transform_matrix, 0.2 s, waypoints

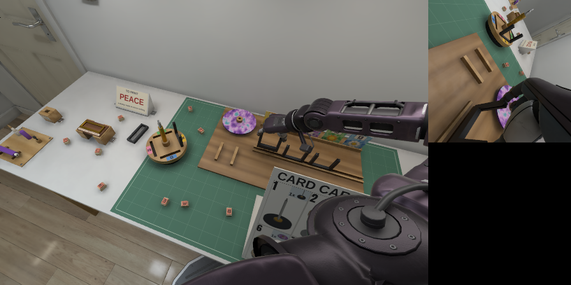R 394 -383 909, 17 -26 -95, 72 69 -6, 49, tips 13 -3 105, 13 80 106, 5 37 54, -8 34 49, -18 33 44. Base. Head -26 54. Camera 116 -36 1427, 53 -25 -81, -44 -90 0
matrix: -0.669 0.723 0.172 0.394 0.677 0.689 -0.259 -0.383 -0.305 -0.057 -0.951 0.909; gripper: 0.049; thumb: 0.013 -0.003 0.105; index: 0.013 0.080 0.106; middle: 0.005 0.037 0.054; ring: -0.008 0.034 0.049; little: -0.018 0.033 0.044
base: 0.000 0.000 0.000
head: -0.451 0.940

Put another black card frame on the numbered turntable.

matrix: -0.664 0.725 0.182 0.393 0.680 0.687 -0.256 -0.361 -0.311 -0.046 -0.949 0.957; gripper: 0.035; thumb: 0.013 0.009 0.106; index: 0.013 0.068 0.107; middle: 0.005 0.038 0.053; ring: -0.008 0.035 0.048; little: -0.018 0.034 0.043
head: -0.449 0.939
